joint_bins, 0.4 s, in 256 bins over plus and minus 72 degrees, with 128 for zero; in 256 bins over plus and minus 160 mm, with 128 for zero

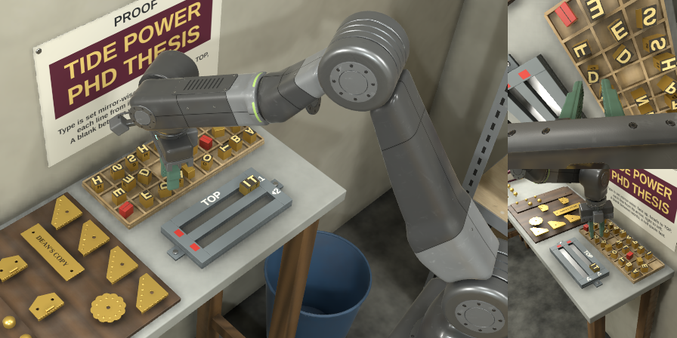R joints -15 43 71 0 65 137, 624 81 54, 0 -1 -100, 85 -53 0, 24. Torso joints 407. Camera -40 883 1149, 37 -60 -71, -80 -59 8

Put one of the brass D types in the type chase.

128 130 125 129 129 130 56 128
